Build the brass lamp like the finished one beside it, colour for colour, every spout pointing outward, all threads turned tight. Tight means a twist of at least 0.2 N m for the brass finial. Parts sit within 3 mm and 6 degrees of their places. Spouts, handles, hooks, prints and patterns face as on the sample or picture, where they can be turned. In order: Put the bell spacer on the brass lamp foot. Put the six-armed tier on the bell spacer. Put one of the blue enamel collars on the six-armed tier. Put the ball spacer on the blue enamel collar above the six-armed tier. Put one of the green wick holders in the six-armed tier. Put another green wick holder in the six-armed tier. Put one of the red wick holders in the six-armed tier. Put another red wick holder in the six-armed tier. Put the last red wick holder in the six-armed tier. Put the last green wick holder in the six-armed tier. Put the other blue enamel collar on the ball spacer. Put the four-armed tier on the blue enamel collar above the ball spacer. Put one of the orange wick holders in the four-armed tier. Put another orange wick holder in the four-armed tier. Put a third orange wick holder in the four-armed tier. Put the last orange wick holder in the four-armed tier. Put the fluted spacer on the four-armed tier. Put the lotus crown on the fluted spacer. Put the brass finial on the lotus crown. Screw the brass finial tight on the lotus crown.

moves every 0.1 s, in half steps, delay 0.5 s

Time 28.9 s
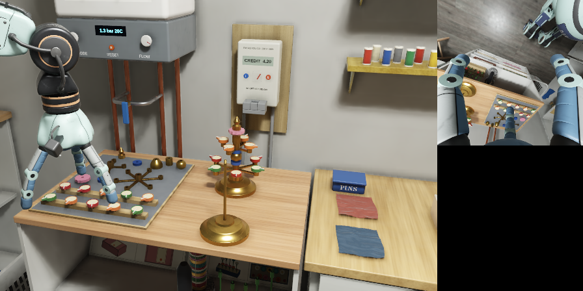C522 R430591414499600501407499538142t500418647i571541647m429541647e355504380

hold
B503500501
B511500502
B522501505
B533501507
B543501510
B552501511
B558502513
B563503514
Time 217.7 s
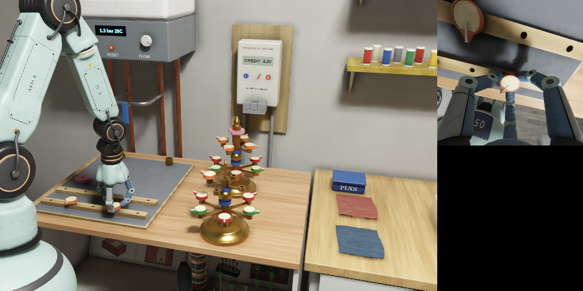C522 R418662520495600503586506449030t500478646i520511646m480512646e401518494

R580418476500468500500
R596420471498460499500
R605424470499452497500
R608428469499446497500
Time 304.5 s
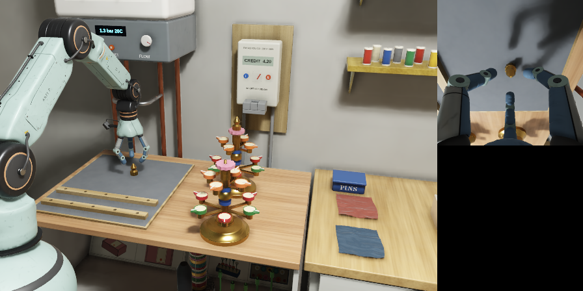C522 R420652587500600500571500570053t500465646i530517646m470517646e398539520

hold
R500522500t500504500i496498500m504498500
R502544501
R502550501500498500500i496498500m504498500
R502542501t500504500i496498500m504498500
R500534500i496498500m504498500
R500526500t500504500i496498500m504498500
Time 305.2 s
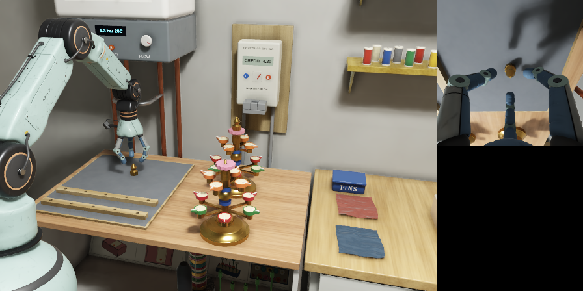C522 R420652587500600500571500570053t500465646i530517646m470517646e398539520

Rt500504500i496498500m504498500
R500504500i496497500m504498500
Rt500504500i496497500m504497500
Rt500504500i496497500m504497500
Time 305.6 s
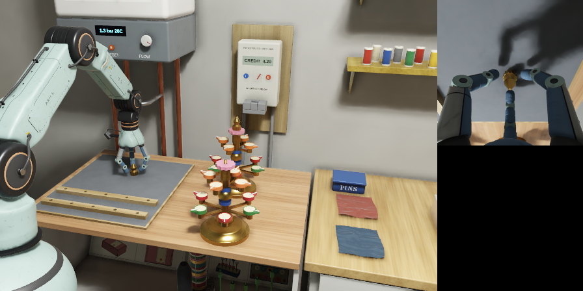C522 R420662587500600500571500571042t500471646i525515647m475515646e399544523

Ri496498500m504497500
Rt500504500i496498500m504498500
Rt500504501i496498500m501500500
Ri499500500m499500500
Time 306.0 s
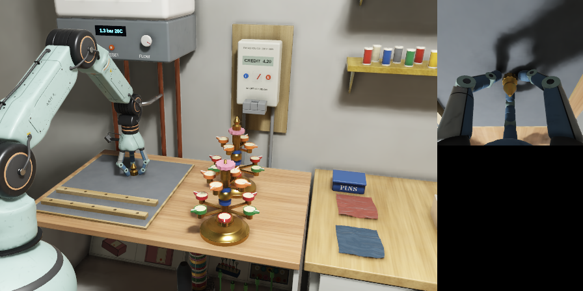C522 R420665587500600500571500571033t500475646i521512647m480512646e400546524

Rt500501499i496498498m504498498
Rt500505497i490494495m511494495
Rt500508495i486492492m515492492
Rt500509496i487493493m514493493
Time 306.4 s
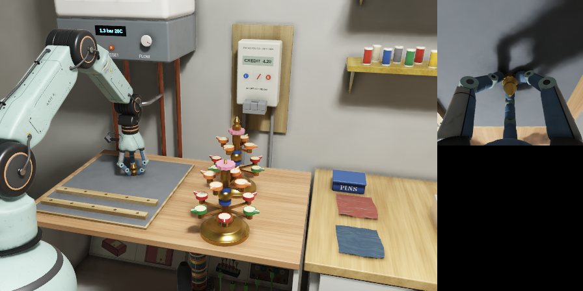C522 R420665587500600500571500571024t500479646i517510647m483510647e400546524

Ri487493493
Rt500509496m513493494
Ri486493493
Rt500510496m514492493
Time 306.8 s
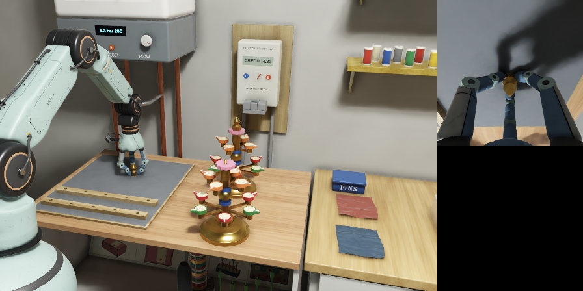C522 R420665587500600500571500571022t500480646i516509646m484509646e400546524

hold
Rt500510495
Rt500511495i485492492m515492492
R500498500
R503484499499496502500i484492492m516491492
R506464496499492502500t500511495
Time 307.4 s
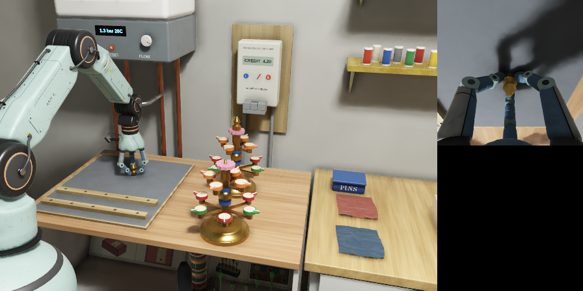C522 R420665587500600500571500571021t500481646i516508646m484509646e400546524

R520444477500484500500i484491491m517491491
R538432456500476500500t500512494i483491490
R557430437500466500500
R572434425500460500500
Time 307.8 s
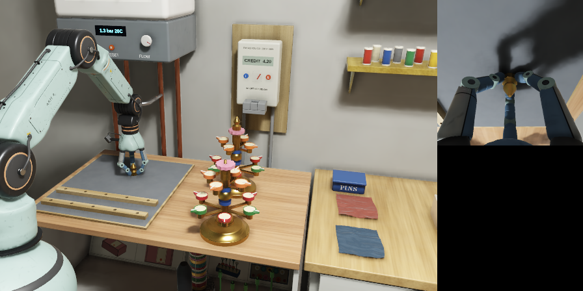C522 R420665587500600500571500571021t500481646i516509646m484509646e400546524

R577442416500452500500
R577446414498446499500
R578446412498440499500
R580446413498434499500
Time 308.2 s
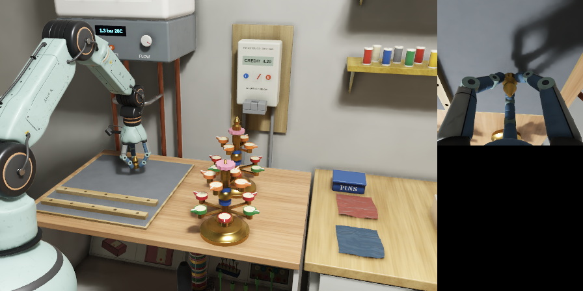C522 R424654582499600500562501578020t500481646i515509646m484509646e400539518

R577448414498430499500
R577450416498428499500
R575450420498428499500
R576448418500426500500
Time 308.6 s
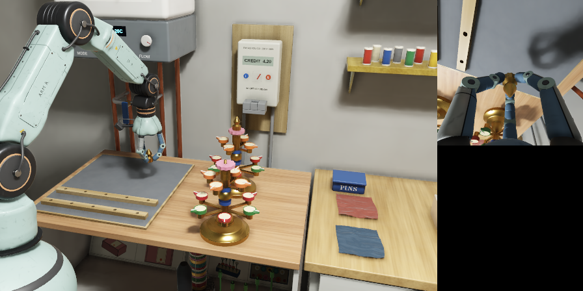C522 R440641565499600501532500595020t500481645i515509646m484509646e405527505

R577450416500428500500
R577448414498432499500
R577448414499436497500
R579446415499440497500
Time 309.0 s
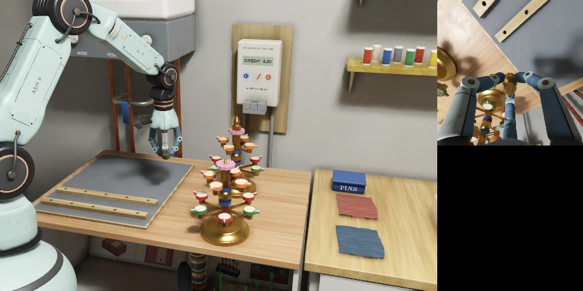C522 R456630547499600501482499598020t500481645i515509646m484509646e408520493

R577448416498448499500
R573452419498456499500
R566458427500464500500
R556464439500472500500
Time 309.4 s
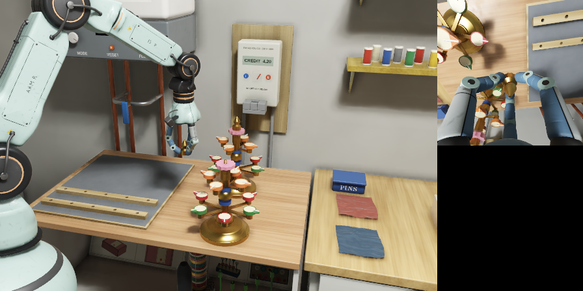C522 R473619529498600501434498576020t500481645i515509646m484509646e410517484

R543470453498480499500
R533476465499486497500
R520486479499492497500
Ri484490491m518491490
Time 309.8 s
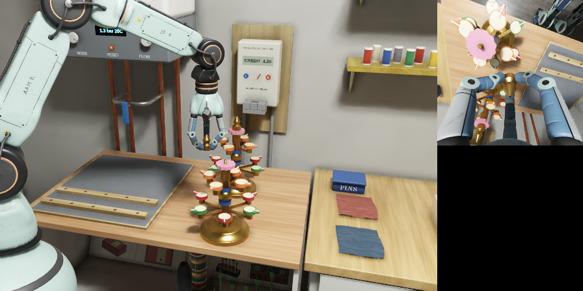C522 R490607511499600501410498544020t500481645i515509646m484509646e415516478

R500500500
R500500500500500500500
R500500500
hold
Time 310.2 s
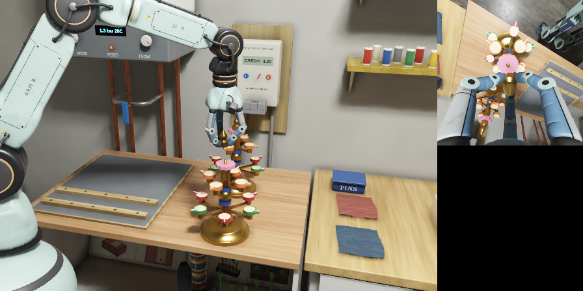C522 R500601500499600501404499529020t500481645i515509646m484509646e420518475

hold
hold
hold
R500522500501500503500
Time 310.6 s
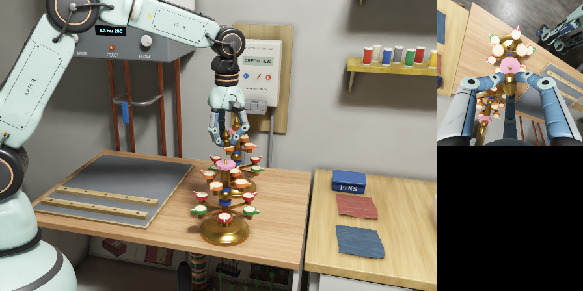C522 R500600499499600501404499527020t500481645i516508646m485509646e420518474

R500546500503500503500i483492491m517490490
R500548500503500503500
R500538500
R498526499
R498516499
R500506500
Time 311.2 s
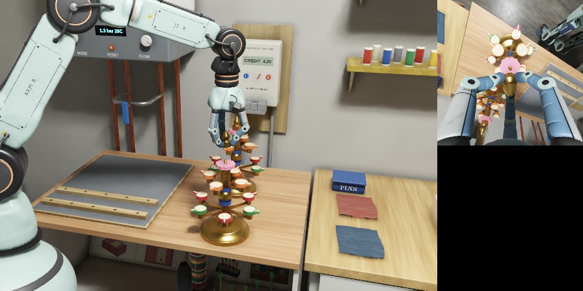C522 R500602499498600501404498527020t500481645i516508646m485509646e421518475

hold
hold
hold
R499502502
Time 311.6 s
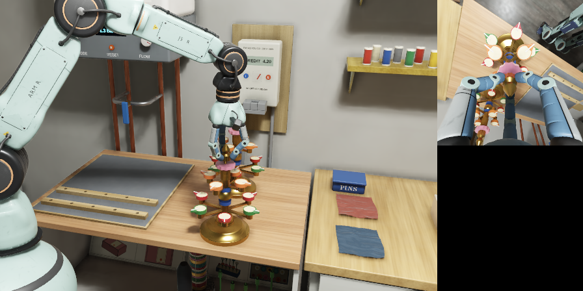C522 R500611499497600502404496527020t500481645i515509646m484509646e423520475

R499504502
R502506501
R500500500
hold
hold
